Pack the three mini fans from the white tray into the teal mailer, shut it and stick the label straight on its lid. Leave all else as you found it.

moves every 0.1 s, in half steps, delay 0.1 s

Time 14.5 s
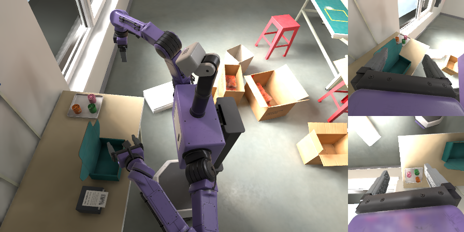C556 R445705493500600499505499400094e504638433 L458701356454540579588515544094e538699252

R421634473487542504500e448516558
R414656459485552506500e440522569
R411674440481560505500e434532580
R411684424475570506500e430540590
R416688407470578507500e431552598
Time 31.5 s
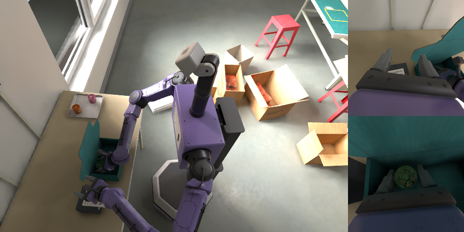C556 R411804368429571500500500600059e467746448 L408759328419545537541500591071e514707257

R502472500
R502444500e488480510
R504410501e479466515
R508394503
R508394524
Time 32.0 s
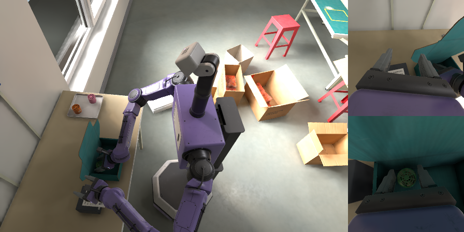C556 R412796368429571500500500600059e465744450 L408759328419545537541500591071e514707257

R512410551
R514444587500504500500
R515472614
R516492633500506500500e529488618
R517500637502506500500e542490623
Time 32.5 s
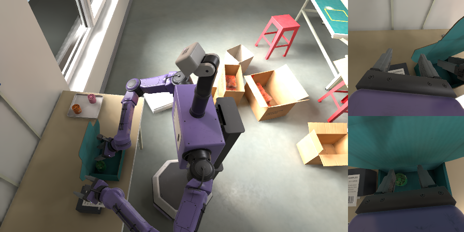C556 R414780380429571500501501600059e462735463 L408759327419545537541500591071e514707257

R517502637e553488620
R518502635502506500500e561482620
R517502637e570476615
R515502636500506500500e577470610
R506502635e582464601
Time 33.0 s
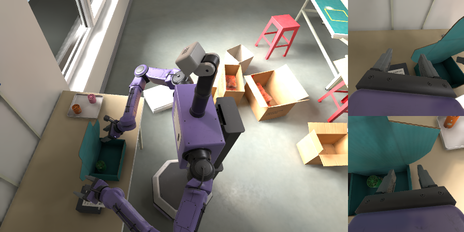C556 R418779408429571503504500600059e474732489 L408759328419545537541500591071e514707257

R490504632500506500504e580460589
R463508624e570464567
R437512611500506498503
R411514595
R395516580500504500504
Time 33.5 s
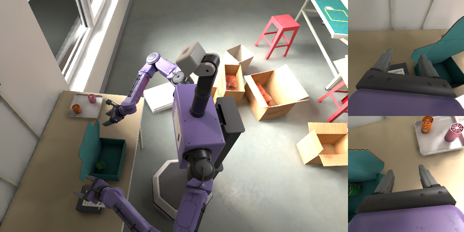C556 R414781436429571505507500600067e490724507 L408759328419545537541500591071e514707257

R389518570
R385518568500502502504
R385518566500504500500
R385518566500504500503
R385518566e463520465
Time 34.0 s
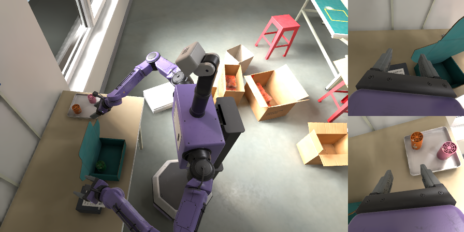C556 R391785452430571507510500600075e488724505 L408759328419545537541500591071e514707257

R386516564502502500503
R399516558
R415512547500502502500
R446508529500502502500
hold
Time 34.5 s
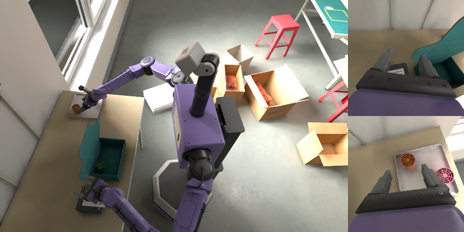C556 R369788465430571508512500599081e479727498 L408759328419545537541500591071e514707257

hold
hold
hold
hold
R500500500
R496508501
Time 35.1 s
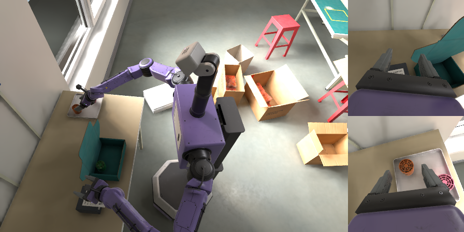C556 R365789467430571509512500599081e478728496 L408759328419545537541500591071e514707257

R486524502
R475542502
R465554502
R463554504
R465548504
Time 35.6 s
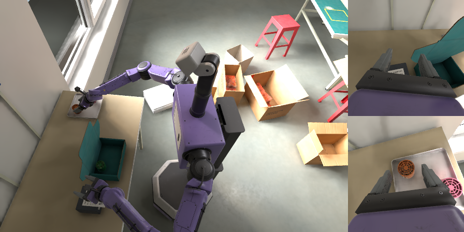C556 R361796467430571509512500599081e475730492 L408759328419545537541500591071e514707257

R469538505
R473530504
R479520503
hold
hold
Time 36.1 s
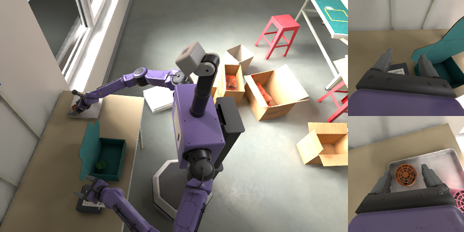C556 R355803468430571509512500599081e470734482 L408759328419545537541500591071e514707257

hold
R500500500500500500464
R500500500
hold
hold
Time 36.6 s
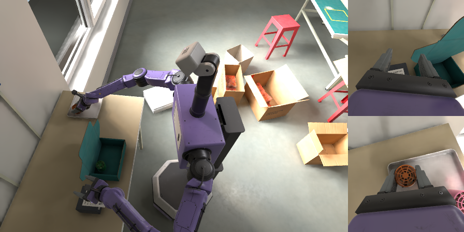C556 R354803468430571509512500599049e470734481 L408759328419545537541500591071e514707257

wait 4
R500474500
R502446500
R506412499
R517400493e518460552
R546416477e534466563
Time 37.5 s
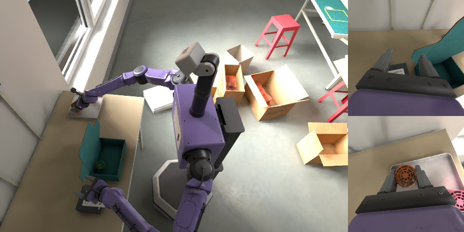C556 R355796468430571509512500599049e470731485 L408759328419545537541500591071e514707257

R577442462500498500500e544476566
R604470451e550482565
R615482446e553486560
R619490443500498498500
R619490443
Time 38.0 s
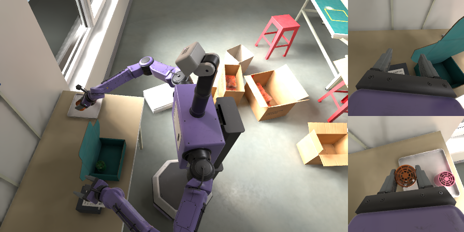C556 R370784461429570508511500599049e479725498 L408759328419545537541500591071e514707257

R619492443
R617492443
R619492443498498500500
R617492443
R618492441
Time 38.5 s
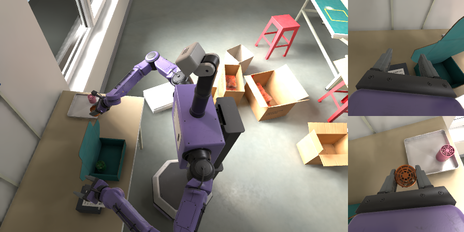C556 R395781449429570508510500599049e488722506 L408759328419545537541500591071e514707257

R614492438500498498500e513506506
R602492424
R584494409500498498500
R551496389500498500500
R521498378
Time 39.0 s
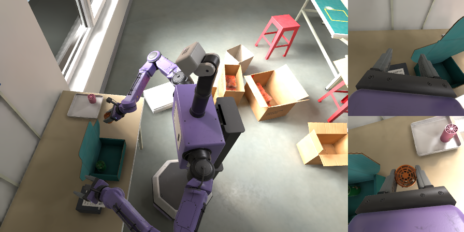C556 R418779434430571506509500600049e489724507 L408759328419545537541500591071e514707257

R495502371500498500500e415542404
R481502371e420538395
R477502372
R475500374500498500500
R479500387
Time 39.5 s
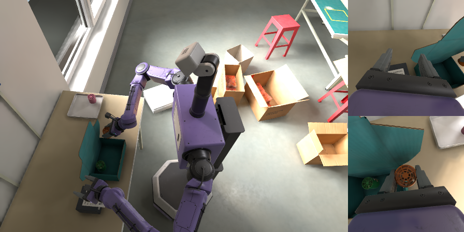C556 R418779408430571506508500600049e472731487 L408759328419545537541500591071e514707257

R481500406500496500500
R490500439
hold
hold
R500500502
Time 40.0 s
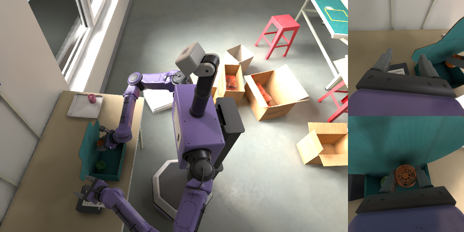C556 R415780390430571505506499600049e464733470 L408759327419545537541500591071e514707257

hold
R498504500
R496518499
R494538501
R494560501
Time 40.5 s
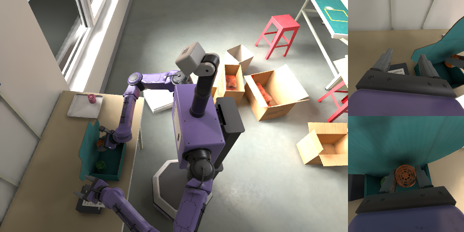C556 R414780390430571505506500600049e464734470 L408759328419545537541500591071e514707257

R494574501e517540493
R496580499498500500500
R498578500
R500564500
R502550500
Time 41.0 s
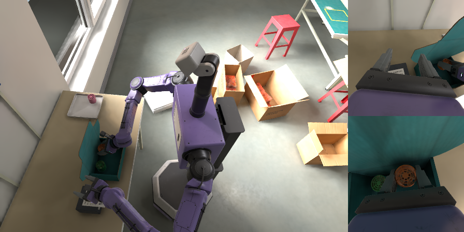C556 R413795390430571505507500600049e467741469 L408759328419545537541500591071e514707257

R502534500
R502526500
hold
R500506500500500500510
hold
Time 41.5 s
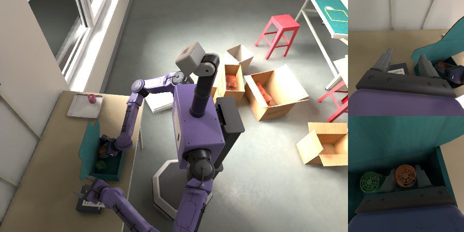C556 R413803390430571504506500600049e469744467 L408759328419545537541500591071e514707257

hold
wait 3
R502474500
R502446500
R504412501
R505398505e481456517
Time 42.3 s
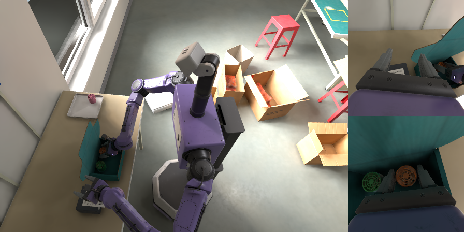C556 R413800390430571504506500600059e468743468 L408759328419545537541500591071e514707257

R509396522500502498500e487454530
R513412545499506494500e498458546
R517442580498508489500e516466572
R522474607498510486500e535474591
R525494626499512484500
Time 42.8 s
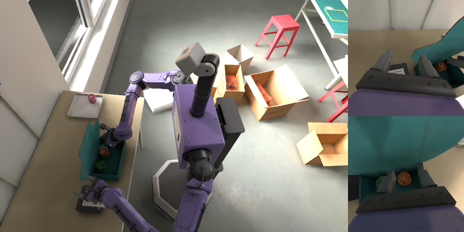C556 R416780396432573505508501600059e466734476 L408759327419545537541500591071e514707257

R524502632497512481500
R520504633497512481500
R514506634497512483503
R500508632499510484500
R482508629498510486503
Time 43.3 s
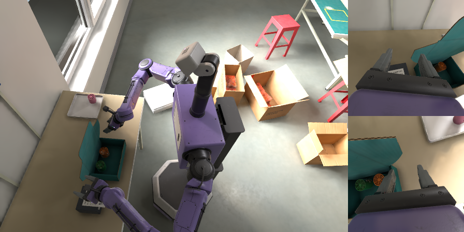C556 R420780423442581508517502599062e479728498 L408759328419545537541500591071e514707257

R461508623498508488500
R444510616500508490503e545482536
R433510610499506492500e531486523
R427512607499506492504e518492513
R425510607499504494500
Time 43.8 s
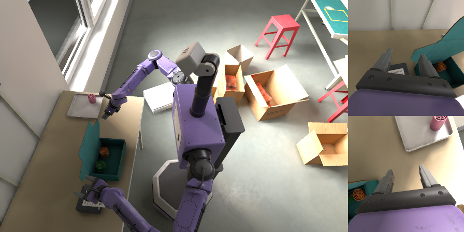C556 R412782449450586511522501597068e491722508 L408759328419545537541500591071e514707257

R423510605499504494503
R425510605499504494500
R425510605499506494503
R425510605499506494500
R426510603499506494500
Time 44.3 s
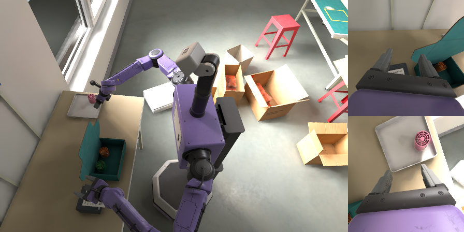C556 R396785472455589511526501597078e491720509 L408759328419545537541500591071e514707257

R434510592499504494500
R447508576
R466504547500502498500
R484502522500502500503
hold
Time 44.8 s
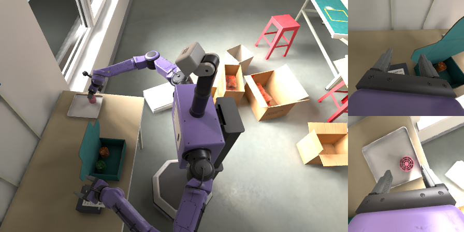C556 R383787490459591512529500596078e485721505 L408759328419545537541500591071e514707257

R500500500500500500500
hold
hold
hold
R496518499e499514494
R490536498
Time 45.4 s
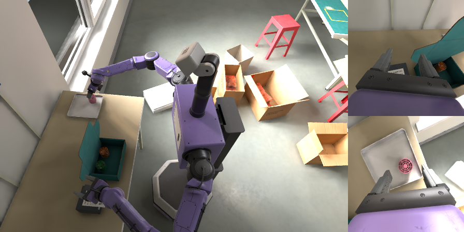C556 R383787491460591512529500596081e485721504 L408759328419545537541500591071e514707257

R484558499
R480566501
R479564503
R481554505
R483540505
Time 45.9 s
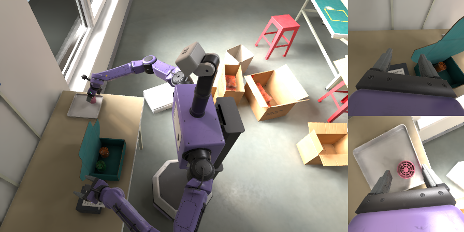C556 R379797491460591512529500596081e481727500 L408759328419545537541500591071e514707257

R487532504
R491520503
hold
hold
R502500500502500500464
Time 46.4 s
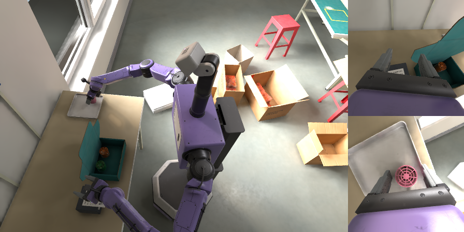C556 R377804492460591512529500596081e478730496 L408759328419545537541500591071e514707257

hold
hold
R500498500500500500500
hold
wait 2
R500474500
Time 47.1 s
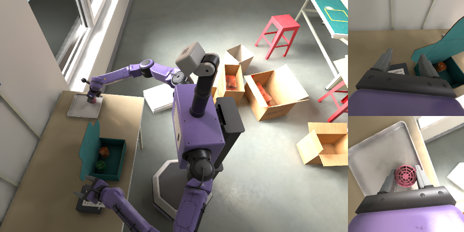C556 R377804492460591512529500596049e479730496 L408759328419545537541500591071e514707257

R500446500
R503414496
R513400486
R535414461500498500500e529472535
R560442433500496500500e538478539
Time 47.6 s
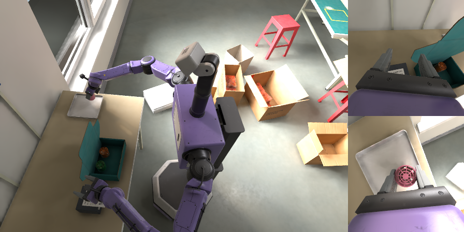C556 R377792491459590513529500596049e480725500 L408759328419545537541500591071e514707257

R578470412500494500500e539486535
R585484403498492498500e537486531
R588490399498492498500
R588492399498492498500
R588492399500494498500
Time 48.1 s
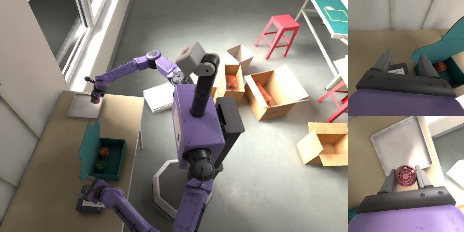C556 R392784474459590511525500597049e488721507 L408759328419545537541500591071e514707257

R588490399500494498500
R588490399500494500500
R588490399498492500500
R588492397498492500500e493510493
R584492397498492498500e482516485
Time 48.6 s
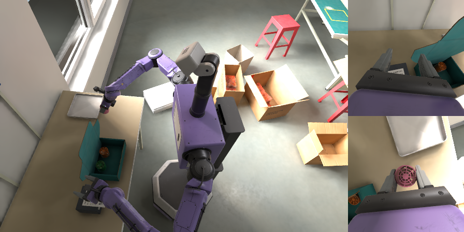C556 R410781453458590509520500598049e491719509 L408759328419545537541500591071e514707257

R576494389500494498500e466524472
R562494385500494498500
R547496376500494500500
R533498374500492500500
R522500370500492500500
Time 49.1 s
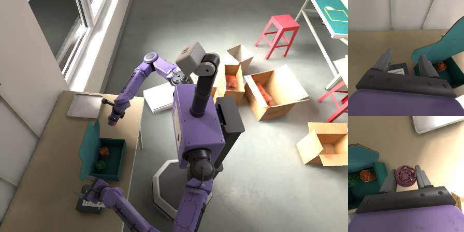C556 R425780430458591507515500599049e483724502 L408759328419545537541500591071e514707257

R514500370
R510500368498494500500e432528395
R510500368498494500500
R510502368498492500500
R512500370
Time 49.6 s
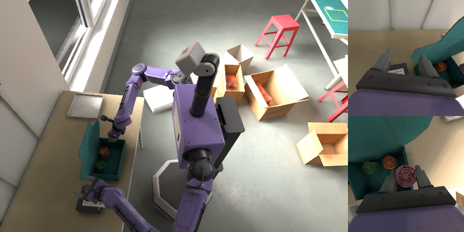C556 R429780402458591505511500599049e467729482 L408759328419545537541500591071e514707257

R509500384500494502500
R508500404
R504500438500496500500
hold
R501500494498498500500
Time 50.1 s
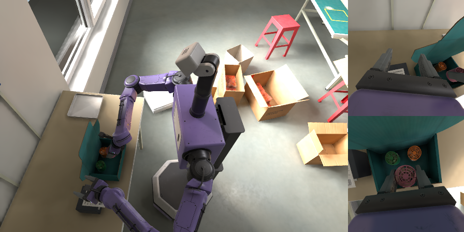C556 R430780379458591504507499600049e460730461 L408759327419545537541500591071e514707257

hold
hold
R498518500
R494538499
R492562501
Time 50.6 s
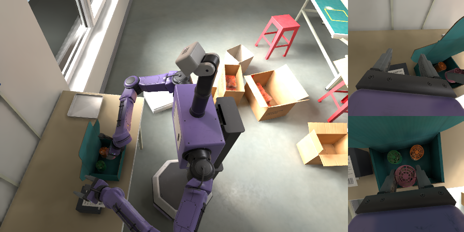C556 R430781378458591502506500600049e460730460 L408759328419545537541500591071e514707257

R494574501
R496580501
R498576500
R500564500e519538495
R500550500
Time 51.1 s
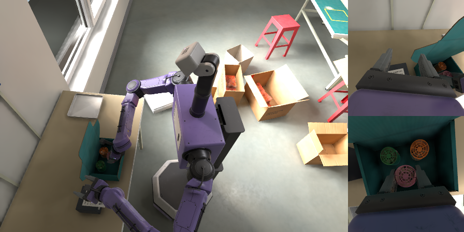C556 R429796378458591503507500600049e463738459 L408759328419545537541500591071e514707257

R502536502
R500524502
R500514500
R500506500500500500510
hold
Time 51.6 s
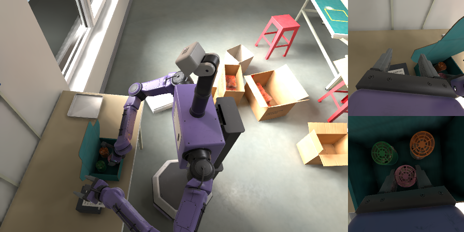C556 R429804378458591503507500600049e465742459 L408759328419545537541500591071e514707257

R502500500
hold
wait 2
R502474500
R502446500
R504410503
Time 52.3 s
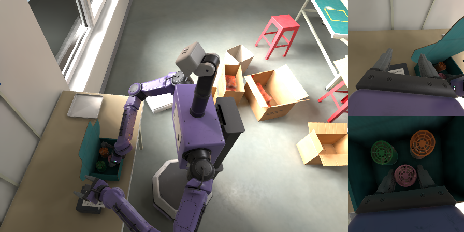C556 R429803378458591503506500600059e465742459 L408759328419545537541500591071e514707257

R503396509500496502496
R498404526497484504500
R492424545495470505494
R487446563493460507500
R486458571492456509497e542490613 L500498502500502500497
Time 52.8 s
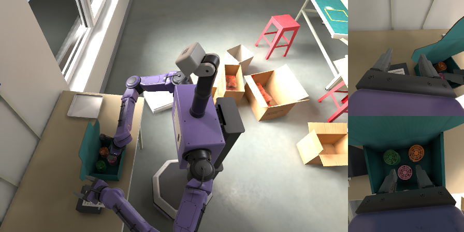C556 R429785381456590498499502600052e462733466 L408759327419545537541500591071e514707257

R486466571492456511500 L499500504498510500500
R488468571492456511497 L497502506496520497496
R488468569492456511500 L494504509493530495500
R488468569492456509497 L492504509493538495496
R488468569490456509500 L492502509491542494500
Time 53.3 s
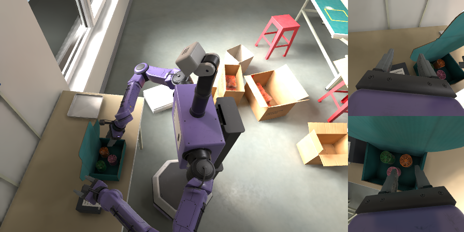C556 R427777396454586478466506594046e473730490 L408760328423547544550501587064e513703258

R488468571490456509497 L491500503490542496496
R488468571490456509500 L490498498490542496500
R488468569492456511497 L492500499491542494496
R489470565492456509500 L494502501491544494500
R487472563492456509500 L495504503491544494497
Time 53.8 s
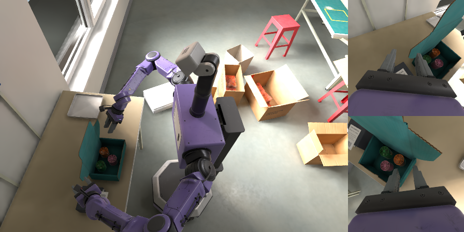C556 R424770411459581458437508577037e488721507 L406760330441552562574504567052e500681269

R484474556490454509500 L497506504491544494500
R480476549490454511497 L497506504491544492496
R477478541490454511500 L495504503491544494500
R474482534490456511500 L495504503491544494496
R471486526492456509500 L496504501491544494500
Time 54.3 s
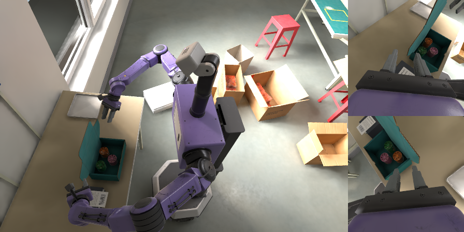C556 R421764423470575441415507552034e498715513 L405760330466559574592504540045e490677281

R468488519492456509500 L496504501491544494496
R465490512492454509500e465526478 L496504501491542494500
R464492510490456511500e458526473 L496504501491542494497
R468496507490460509500 L498504500491538494500
R473496506492466509500 L498502498492532497500
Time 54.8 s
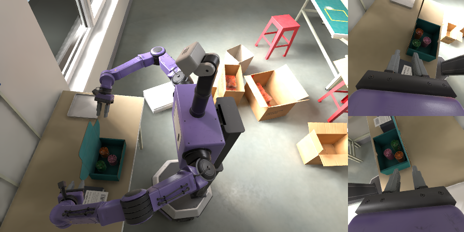C556 R414762427486570430402503522034e493718510 L404761331492565576600502509034e481683289

L500500500496520497500
hold
R500498500 L502500500500504500500
R502498500500498500500
hold
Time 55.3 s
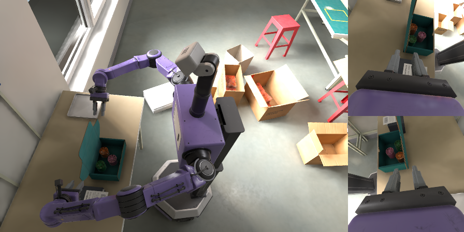C556 R410761428495567426400500507034e488720507 L404761330505567574600500494034e477689293

hold
hold
R498512488 L500510510
R496522475 L502520523500498500500
R496534461 L504534537
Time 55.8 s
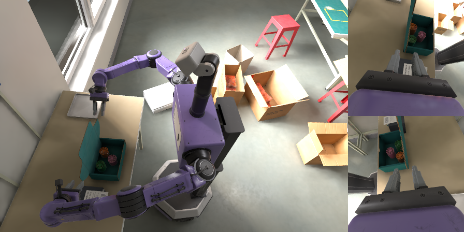C556 R410761428495567426400500506034e488720507 L404762331505567574600500493034e477689294

R495540457 L503538545
R495542455 L503540545
R495538459 L503538543
R498532463 L504534537
R499526469 L503526529
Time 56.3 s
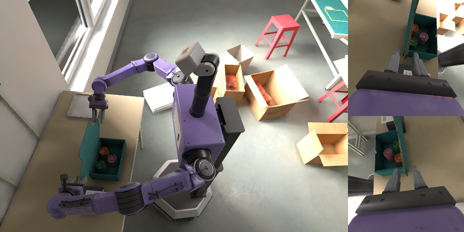C556 R409769419496567426400500506034e484724503 L404769339505567574600500494034e475691297

R501518480 L501516518
hold
hold
R500498500500500500466 L500500500500500500466
hold
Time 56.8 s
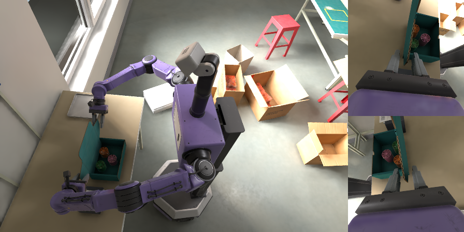C556 R409773415495567426400500506034e482726501 L404773343505567574600500494034e474693299

hold
hold
hold
hold
R504500501500512500500 L506500499500488500500
R508500499500524500500 L510500500500478500500
